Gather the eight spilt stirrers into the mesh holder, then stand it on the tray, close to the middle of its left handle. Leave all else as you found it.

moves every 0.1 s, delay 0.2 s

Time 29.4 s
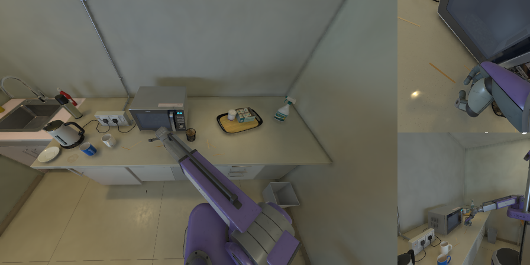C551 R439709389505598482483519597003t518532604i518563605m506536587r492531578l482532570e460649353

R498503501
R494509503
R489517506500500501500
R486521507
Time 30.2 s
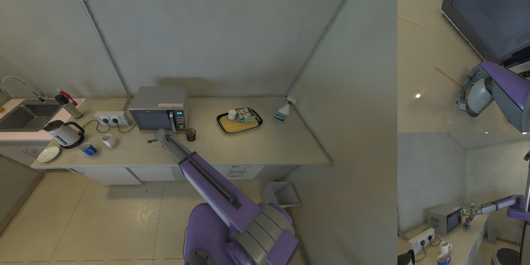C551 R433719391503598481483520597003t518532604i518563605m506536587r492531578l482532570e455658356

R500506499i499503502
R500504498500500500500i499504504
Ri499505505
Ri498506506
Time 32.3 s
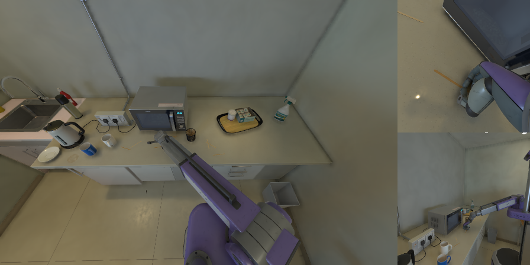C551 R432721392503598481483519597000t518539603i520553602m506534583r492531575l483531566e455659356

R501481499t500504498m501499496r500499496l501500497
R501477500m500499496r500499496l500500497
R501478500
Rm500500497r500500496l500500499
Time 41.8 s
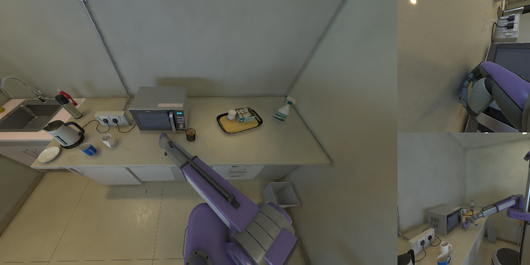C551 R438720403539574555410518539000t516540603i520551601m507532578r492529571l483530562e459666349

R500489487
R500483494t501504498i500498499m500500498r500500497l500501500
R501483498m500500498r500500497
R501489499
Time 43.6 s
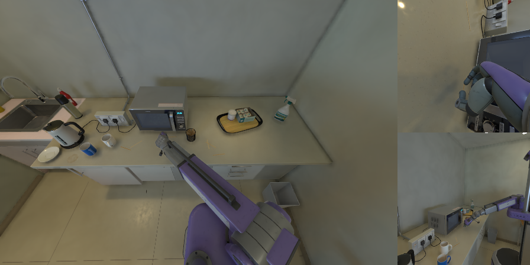C551 R440710396540583539418513556003t517532605i518563605m506536586r491532575l482532567e460656346

R511492498493517509500r500500501
R512493498493517509500l500500502
R512495499493517509500r500500501
R513496499493517509500
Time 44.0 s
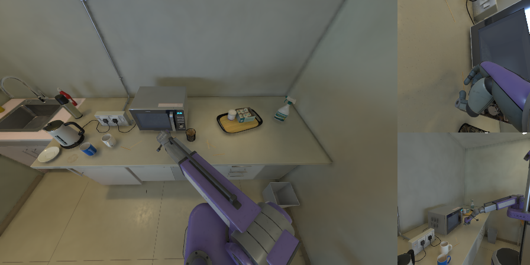C551 R444707395536592519434510575003t517532604i518564605m506536586r491532577l482533569e463650349

R513497498493517509500l500500501
R513498498493517509500
R514501499492517509500
R513503499492517509500
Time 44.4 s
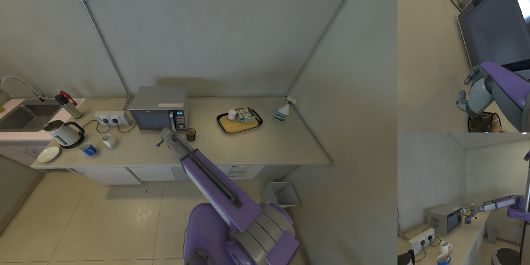C551 R448706394527596504450511586003t517532604i518564605m506536586r491532578l482532570e466648351

R512505499493516509500
R510506498494515508500
R508506498494514507500
R506504499495511505500
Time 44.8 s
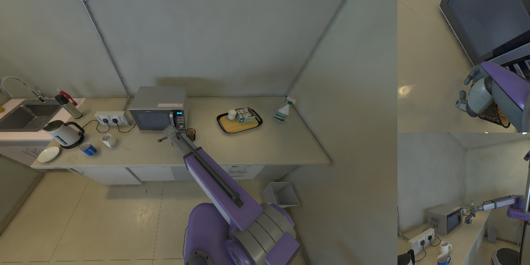C551 R452708393512598488471515595003t517532604i518564605m506536586r491532578l481532570e473648354

R504502500497506503500
R502501500499503502500
R501500499500501501500
hold
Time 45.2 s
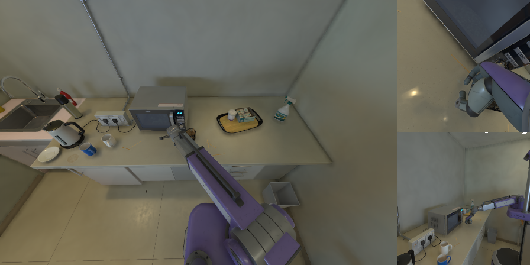C551 R454709393504598481483520596003t517532604i518564605m506536586r491532578l481532570e474649356

hold
R501499500
R500499500t500496500i499504501
R498499501501501500500t500493500i499507500
R495500503502501500500t500490502i499510500
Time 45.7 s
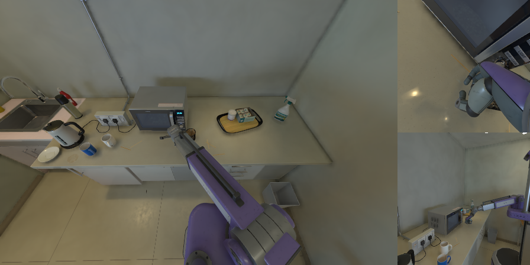C551 R454710393503598481483519597003t517532604i518564605m506536586r491532578l481532570e474649356

R491501506503502501500t499490503i499511500
R487502509505503501500t498489503i498511503
R485502510506504501500t498489506i498510507
R484502510506504501500t498490508i498509510
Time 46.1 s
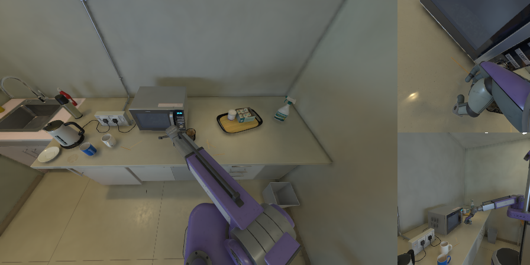C551 R450710395502599485486516598022t517519607i517577606m506536587r491532578l481532570e471650356

R485502509505504501500
R488502507504503500500
R493501505503502500500t500499501
hold
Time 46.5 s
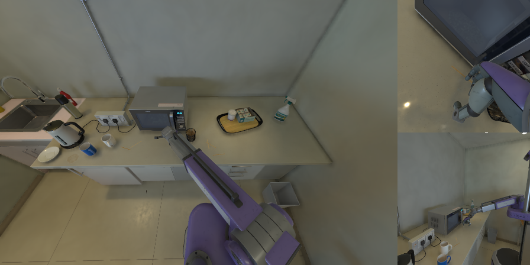C551 R444711399501600491491509599037t515509614i515586615m506536587r491532578l481532570e465653357

R499499500501501501500
hold
hold
hold
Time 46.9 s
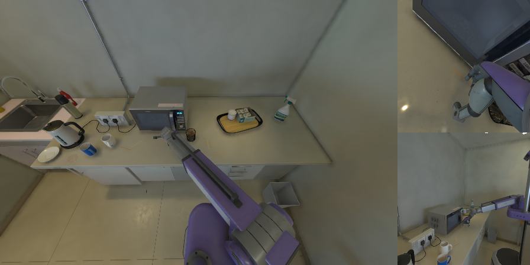C551 R443712400500600493492507599037t515509615i515586616m506536587r491532578l481532570e464653357

R501501503
R500503507
R500507511
R500509512
R500510510
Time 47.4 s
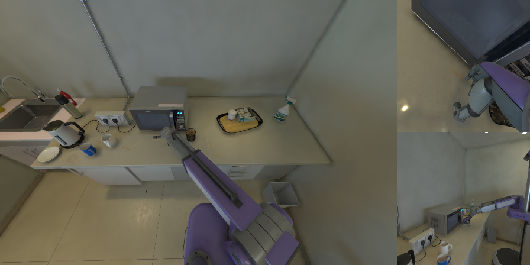C551 R443713402500600493492507599037t515509615i515586616m506536587r491532578l481532570e463655359

R500509505
R501507502
R501504500
R501503499
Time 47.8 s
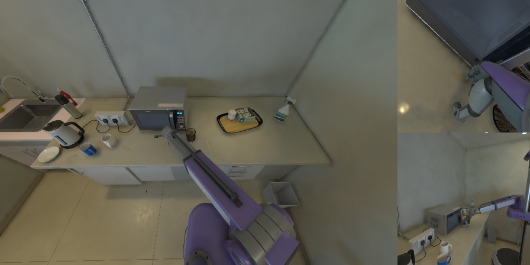C551 R443717405500600493492507599037t515509615i515586616m506536587r491532578l481532570e463658362

R501503499
Ri501501500
hold
Ri501502500
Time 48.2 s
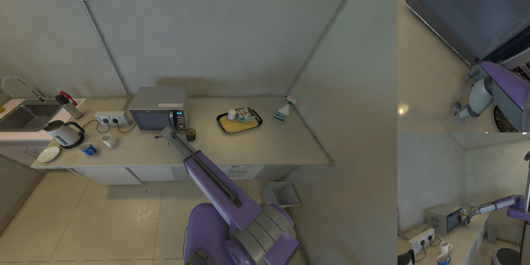C551 R443717406500600494492506600036t515509615i515585615m506536587r491532578l481532570e463659362

R501502498
R501502496
R501502491
R501502486
R501502481i501498501
R501502478i501495501
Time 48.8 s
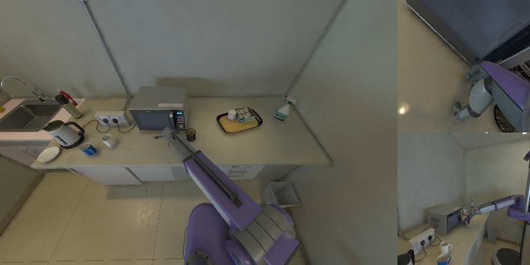C551 R443717405500600494492506600038t515509615i515589615m506536587r491532578l481532570e463659361

R501502476i501493501
R501502476i501491501
R502502477i501490501
R501502479i501490501
